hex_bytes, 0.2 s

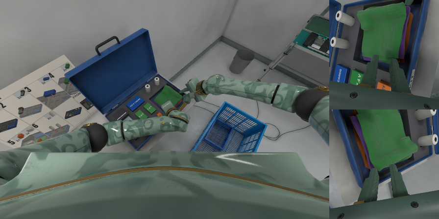R 103 596 401, -55 78 30, -58 -61 54, 21. L 19 597 316, -15 73 67, 57 62 -54, 21. Base. Head 0 63. Camera 671, 0 89 45, 100 0 0

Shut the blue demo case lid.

80181A70B841804812C737FF7EE70C7BC8077E3C76800800800800800
